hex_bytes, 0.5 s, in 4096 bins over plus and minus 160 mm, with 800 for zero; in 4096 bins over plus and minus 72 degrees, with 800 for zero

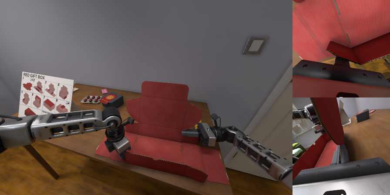R 184 430 361, -99 10 14, 15 18 97, 3. L -106 466 271, 6 100 -4, 66 -7 -75, 0. Base. Head -2 32. Camera 494, 0 53 85, 100 0 0

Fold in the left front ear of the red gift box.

800800800800800800FFFA52ACF84582478C4ACFFF800800800800800
